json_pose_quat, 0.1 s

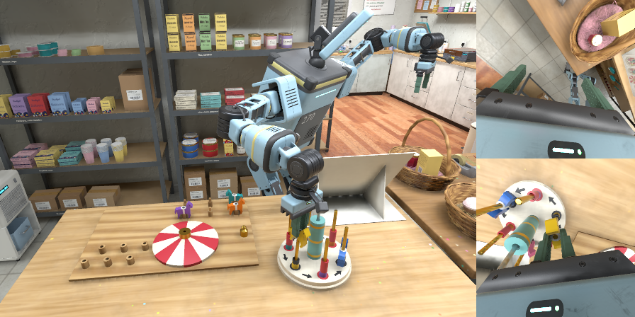R 447 -619 166, -1 0 -100, -20 -98 0, 18. L 422 418 380, 0 0 -100, 0 -100 0, 110. Base. Camera 808 -1224 727, -63 64 -44, 72 69 -2
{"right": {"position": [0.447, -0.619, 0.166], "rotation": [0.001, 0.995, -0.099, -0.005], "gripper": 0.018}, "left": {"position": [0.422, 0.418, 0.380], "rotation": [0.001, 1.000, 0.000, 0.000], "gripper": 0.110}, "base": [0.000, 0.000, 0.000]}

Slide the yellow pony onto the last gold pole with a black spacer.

{"right": {"position": [0.445, -0.621, 0.136], "rotation": [0.001, 0.995, -0.100, -0.004], "gripper": 0.000}}
